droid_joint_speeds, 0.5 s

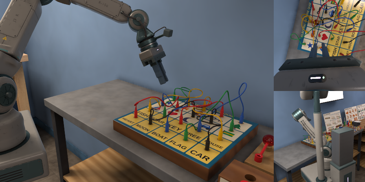R joints -44 37 -68 103 24 42 29, 594 -116 972, 25 -37 -90, -84 -55 -1, 16. Torso joints 437. Base. Camera 96 -759 1222, 48 81 -34, 86 -52 0

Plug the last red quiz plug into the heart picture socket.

[0.22, -0.08, 0.05, -0.36, 0.04, 0.60, -0.10, 0.86, 0.000, 0.000, 0.000, 0.000]
